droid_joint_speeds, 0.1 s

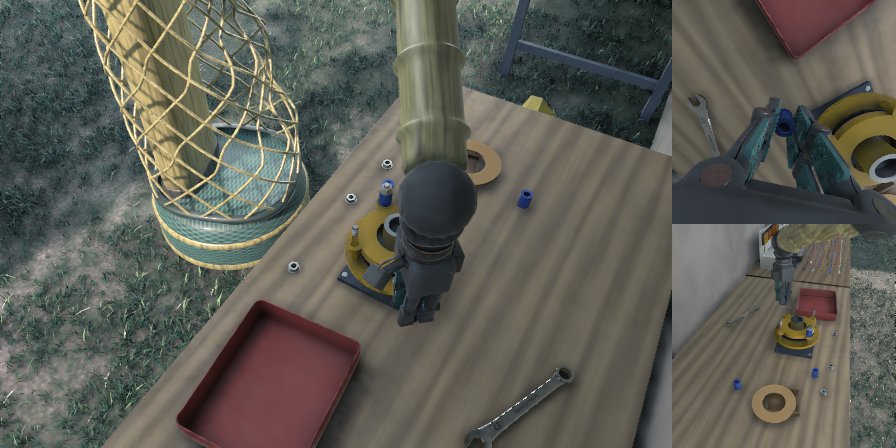R joints 94 21 -62 63 -108 66 79, 660 -862 132, -1 1 -100, -37 93 1, 19. Torso joints 768. Camera 626 -1288 815, -12 63 -77, 98 18 0

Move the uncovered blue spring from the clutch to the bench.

[-0.33, 0.22, 0.13, -0.44, 0.09, -0.06, 0.65, 1.00, -0.021]
